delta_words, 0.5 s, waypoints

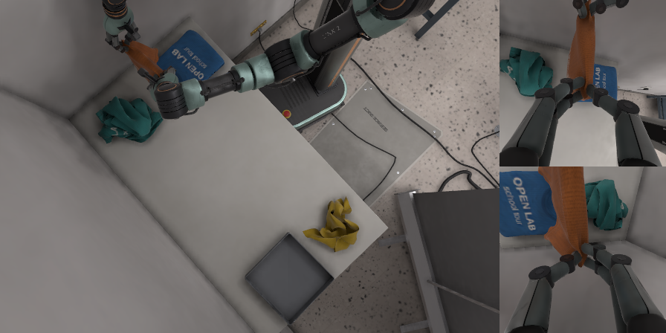R -376 1025 482, -18 97 -17, -67 -25 -71, 0, tips 0 -8 145, 12 6 147, -12 7 146. L -265 1026 373, -32 78 53, 67 -20 71, 0, tips 0 12 145, 12 -5 147, -12 -5 147. Base. Camera 1322, 0 99 10, 100 0 0

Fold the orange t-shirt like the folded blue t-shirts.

R left 2 away 3 tipaway 0t500527483i500475486m500478488 L left 1 away 2 tipaway 0 close 1t500471483i500524486m500524486 B499500500
